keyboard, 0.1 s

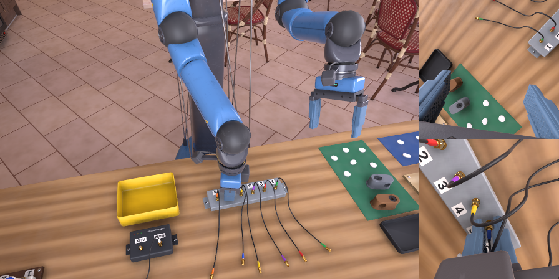R 50 651 428, 0 100 0, -8 0 -100, 14. L 301 455 488, 5 91 -42, -65 35 67, 94. Camera 688, -1 71 70, 100 1 0

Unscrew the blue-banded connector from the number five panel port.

R> e12
